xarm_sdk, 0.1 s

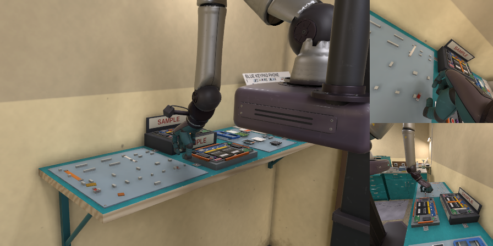R 467 -11 27, 0 0 -100, 95 -30 0, 16, tips 17 25 106, 17 69 107, 7 43 74, -10 40 66, -21 39 59. Base. Camera -255 677 355, 70 -68 -21, -69 -72 3
arm.set_servo_cartesian([466.9, -11.3, 27.3, 179.9, 0.0, 72.7])
arm.set_gripper_position(139)
arm.move_thumb(17.2, 25.4, 106.0)
arm.move_index(17.0, 68.8, 107.5)
arm.move_middle(6.6, 43.3, 74.3)
arm.move_ring(-9.8, 40.1, 66.1)
arm.move_little(-21.1, 39.2, 59.4)
base.move(0.0, 0.0, 0.0)

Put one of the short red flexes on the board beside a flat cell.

arm.set_servo_cartesian([461.3, 8.7, 21.3, 179.9, 0.0, 69.7])
arm.set_gripper_position(143)
arm.move_thumb(17.1, 25.3, 105.9)
arm.move_index(16.6, 68.8, 107.4)
arm.move_middle(6.6, 43.3, 74.4)
arm.move_ring(-9.8, 40.2, 66.6)
arm.move_little(-20.8, 39.2, 59.5)
base.move(-0.1, 0.0, 0.0)
